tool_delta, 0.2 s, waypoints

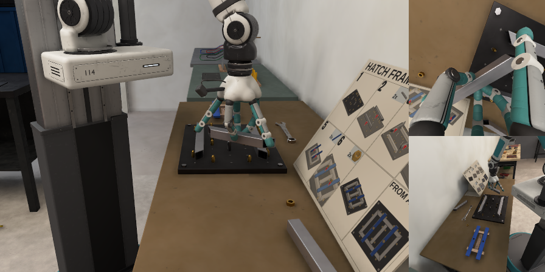R 84 289 809, 0 100 -1, 56 1 83, 19, tips 0 -19 146, 100 -33 140, 8 15 145, -8 15 146, -100 -33 140. Base. Camera 1255, 0 34 94, 100 1 0

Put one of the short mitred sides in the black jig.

R562582499499501476485t500531477i501500500m498475487r503472484l499500500 B500500500
